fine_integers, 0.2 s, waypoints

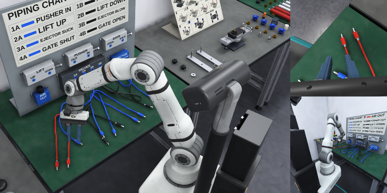R 494 193 90, -24 43 -87, 88 48 0, 28. Base. Camera -219 809 1222, 37 -62 -69, -83 -55 4
49422,19331,8955,-13686,-23045,-3529,2835,0,0,0

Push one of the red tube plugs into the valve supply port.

47589,22833,7027,-10550,-24359,-2816,2835,-8,0,-2
